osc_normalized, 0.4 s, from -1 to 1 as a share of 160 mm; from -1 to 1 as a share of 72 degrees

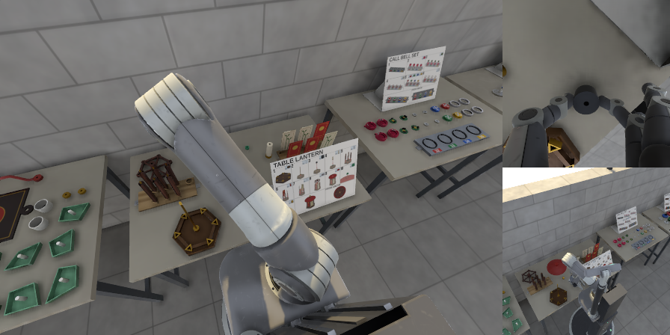R 389 35 804, -4 -3 -100, -83 -55 5, 39, tips 0 -32 175, 30 104 172, 0 30 177, -30 104 172. Base. Camera 10 133 1680, 55 -19 -81, -33 -95 0

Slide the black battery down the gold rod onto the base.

[-0.003, 0.093, 0.524, -0.003, 0.002, 0.070, 0.68, 0.000, 0.000, 0.000, 0.000, -0.009, 0.005, 0.000, 0.000, 0.000, 0.000, -0.009, 0.005, 0.000, 0.000, 0.000]
